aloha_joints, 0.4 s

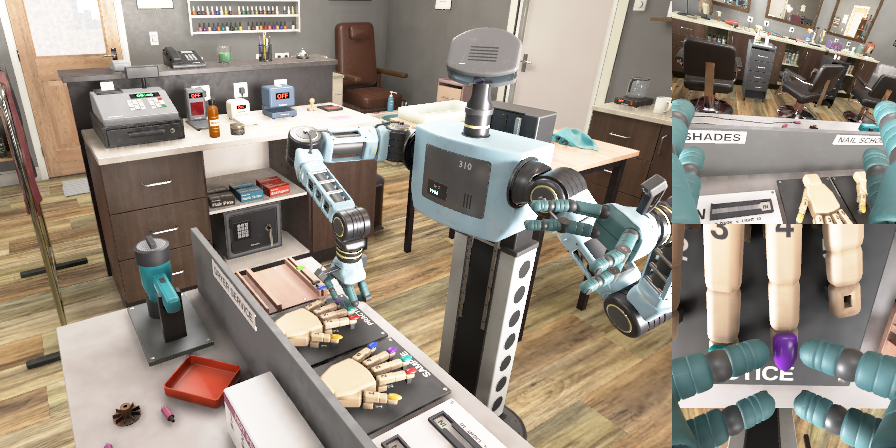R joints 94 25 -110 107 -92 76 -7, 402 -62 20, 0 -7 -100, -3 -100 7, 16, tips 19 -15 109, 19 16 109, -19 14 109, -19 -13 109. L joints -3 45 61 123 97 -73 85, 423 431 393, 92 -40 -7, -37 -90 24, 112, tips 19 66 131, 19 -66 131, -19 -66 131, -19 66 131. Torso joints 664. Base. Camera 1051 706 704, -57 -71 -42, -78 62 1
[-0.048, 0.786, 1.067, 2.140, 1.700, -1.273, 1.481, 1.00, 0.019, 0.066, 0.131, 0.019, -0.066, 0.131, -0.019, -0.066, 0.131, -0.019, 0.066, 0.131, 1.649, 0.437, -1.917, 1.868, -1.606, 1.323, -0.120, 0.14, 0.019, -0.015, 0.109, 0.019, 0.016, 0.109, -0.019, 0.014, 0.109, -0.019, -0.013, 0.109, 0.664, 0.000, 0.000, 0.000]

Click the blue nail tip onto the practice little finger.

[-0.048, 0.785, 1.068, 2.141, 1.700, -1.273, 1.480, 1.00, 0.019, 0.066, 0.131, 0.019, -0.066, 0.131, -0.019, -0.066, 0.131, -0.019, 0.066, 0.131, 1.668, 0.451, -1.903, 1.885, -1.587, 1.340, -0.122, 0.13, 0.019, -0.015, 0.109, 0.019, 0.016, 0.109, -0.019, 0.015, 0.109, -0.019, -0.014, 0.109, 0.664, 0.000, 0.000, 0.000]
